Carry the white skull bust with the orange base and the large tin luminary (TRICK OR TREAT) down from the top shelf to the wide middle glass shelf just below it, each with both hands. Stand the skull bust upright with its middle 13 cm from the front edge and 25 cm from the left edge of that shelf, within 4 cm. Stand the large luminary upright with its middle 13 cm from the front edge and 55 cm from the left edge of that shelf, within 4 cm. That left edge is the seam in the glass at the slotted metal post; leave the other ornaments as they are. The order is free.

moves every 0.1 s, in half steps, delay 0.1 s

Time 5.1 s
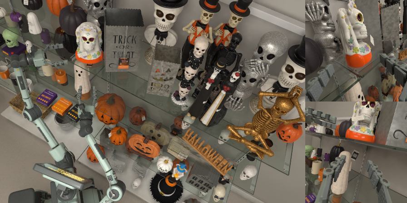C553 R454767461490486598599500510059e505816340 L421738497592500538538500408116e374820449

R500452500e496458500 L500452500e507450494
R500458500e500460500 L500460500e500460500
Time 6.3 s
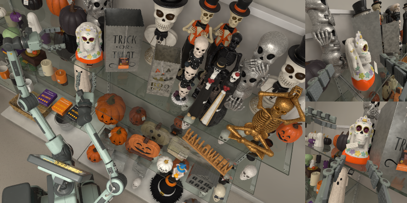C553 R454739461490486598599500510059e505789340 L421710497592500539539500408116e375792448

Re502496501
hold
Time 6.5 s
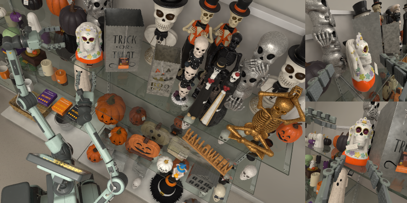C553 R454738461490486599599500510059e506786340 L421710497592500539539500408116e373791449

hold
hold
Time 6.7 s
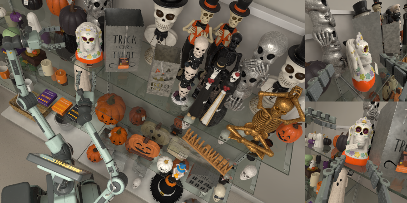C553 R454738461490486599599500510059e505786340 L421710497592500539539500408116e374791449

L520498505500502500500
L542498513500504500500
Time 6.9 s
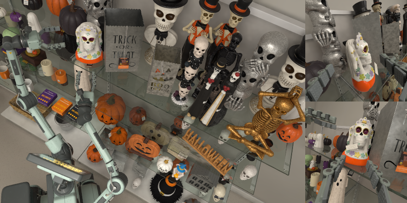C553 R454738461490486599599500510059e505786340 L421710497592500538538500408116e374791449

L566500524502506501500
L583500530502506501500
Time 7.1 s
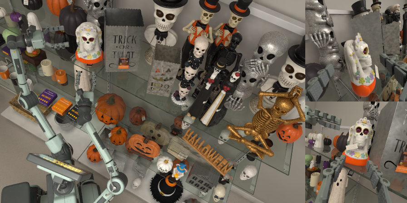C553 R454738461490486599599500510059e505786340 L430710500593500536536500407116e377790452

L588498533
L587498532
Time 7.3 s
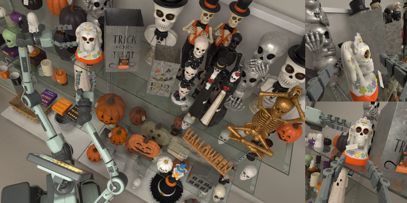C553 R454738461490486599599500510059e505786340 L437710503594500534534501406116e379790453

L576500527
L562500523
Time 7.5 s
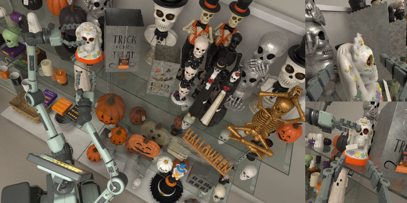C553 R454738461490486599599500510059e505786340 L447709506594501535535501406116e382789455

L547500518
L532500511
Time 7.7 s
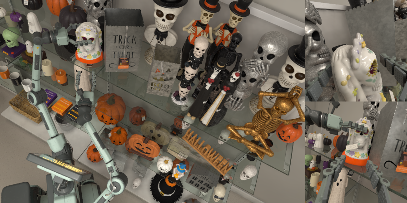C553 R454738461490486599599500510059e505786340 L453710509594501534534501406116e385788456

L515500505
R498500499 L504500502
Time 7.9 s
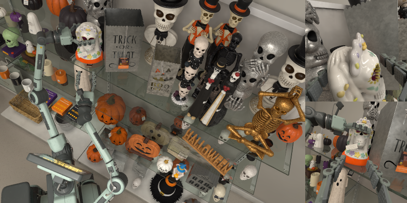C553 R454738461490486599599500510059e505786340 L456710509594500535535501406116e387788457

hold
L500498500500500500460
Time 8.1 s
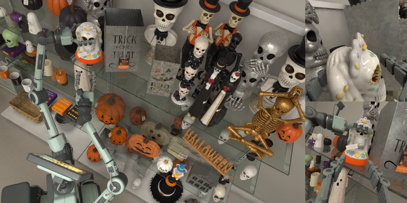C553 R454738461490486599599500510059e505786340 L456710510594500535535501406116e387788457

L500500500500500500460
L500500500500500500460
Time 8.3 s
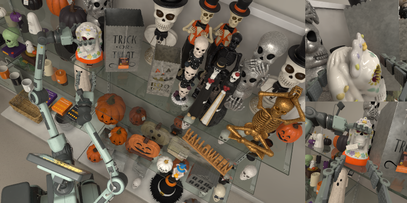C553 R454738461490486599599500510059e505786340 L456709510594500535535501406116e387787457

hold
L500500500500500500460
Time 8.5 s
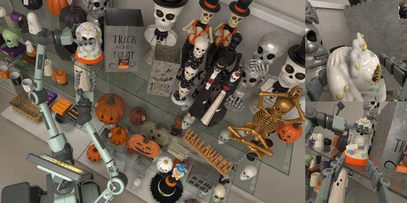C553 R454738461490486599599500510059e505786340 L456709510594500535535501406106e387787457

L500500500500500500460
L501500498500500500490
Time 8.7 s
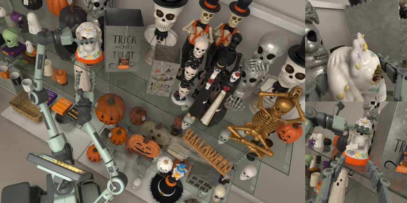C553 R454738461490486599599500510059e505786340 L456709510594500535535501406099e387787457

L500500500500500500490
L500500500500500500490
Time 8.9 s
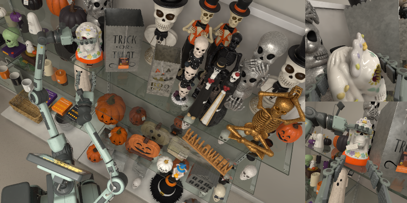C553 R454738461490486599599500510059e505786340 L456709510594500534534501406099e387788457

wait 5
R499502511e491494500 L501500485
R499504522497502501500e479486501 L502498468
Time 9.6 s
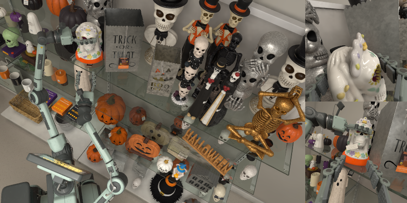C553 R454738461490486599599500510059e505786340 L456709510594500535535501406099e387788457

R494506532494504499500e468480507 L503498451
R493506539494504499500e462482515 L504498440
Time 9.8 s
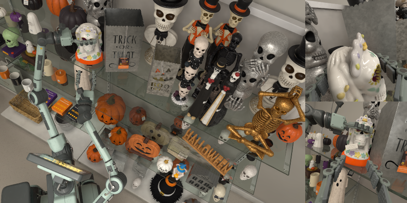C553 R454739464490487599600500510059e503785341 L457709507594500535535501406099e386788456

R496508538494504499500e462484515 L501500441498502499500
R496506531496504500500e465482508 L501500450
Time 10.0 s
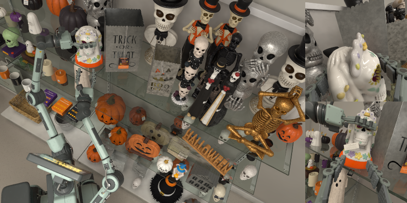C553 R453740468492490599600500509059e499783342 L457709500594500535535501406099e383790456

R498504523496502500500e474488508 L503500461495500497500
R497502516e482496509 L502498472
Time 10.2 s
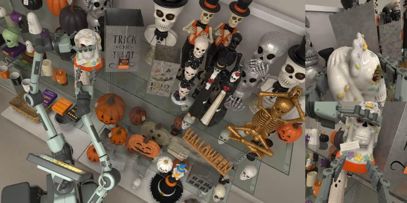C553 R452741473493492599600500507059e494780344 L457709494594500534534501406099e380790454

R497496505e487494500 L501492483
R494488499e485488495 L501486483492502498500
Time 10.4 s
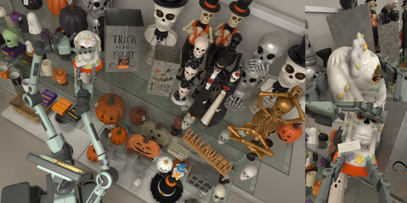C553 R453741474494494600600501506059e492780344 L457709492594500535535501406099e380790454

R491478496e485486495 L498476481
R490474493e484488497 L496472480
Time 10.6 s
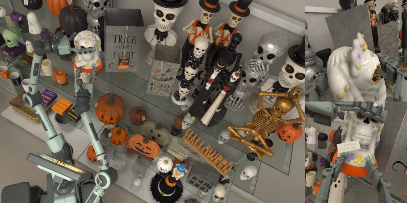C553 R452740473494494600600501506059e492779343 L457709492594500535535501406099e380789453

R493482497 L497480483
hold
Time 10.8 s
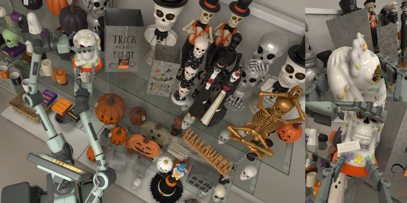C553 R452737472494494600600501506059e490777342 L456706491594501534534501406099e381787452

hold
R496498505
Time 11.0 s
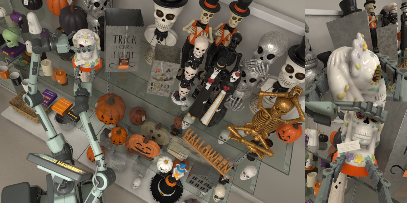C553 R452737472494494600600501506059e490777342 L456706491594500535535501406099e381787451

R495496502 L500494487
R494496490501500498500 L500492476493502497500
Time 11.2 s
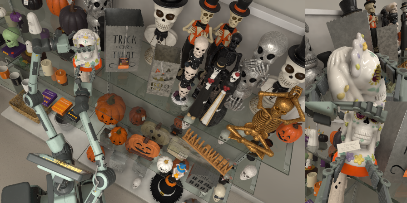C553 R452737472494494600600501506059e490777342 L456706491594500535535501406099e381787452

R491494478 L497492463
R484492459500500500500 L491490445495502497500
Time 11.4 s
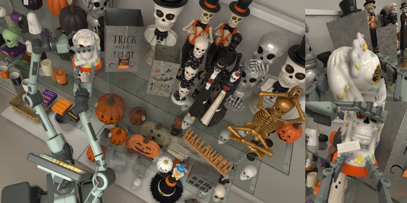C553 R452737471495495600600500505059e490776341 L456706490594500534534500406099e381787451

R477490445498500499500 L485488429e484498486
R470490428498496499500 L474488415493500497500e475498477
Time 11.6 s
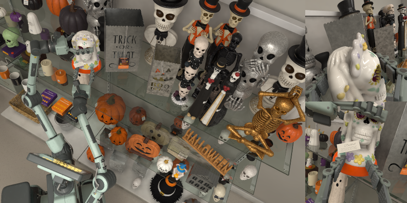C553 R451736467496495600600501504059e491775337 L455705485594500534534501406099e379787450

R462494420496490498500 L462494407493494497500e464498463
R458506425496480498500 L455504413495486497500e457506460
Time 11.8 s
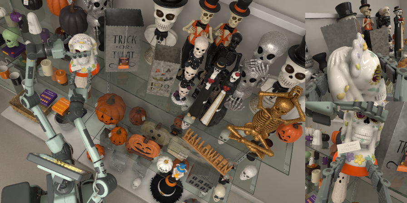C553 R448735459496497600600501504059e492772331 L453704477594500534534500406099e377787448

R461520442496474498500 L455520430494480499500e459514470
R473542468496470498500 L465540457492476498500e465526490
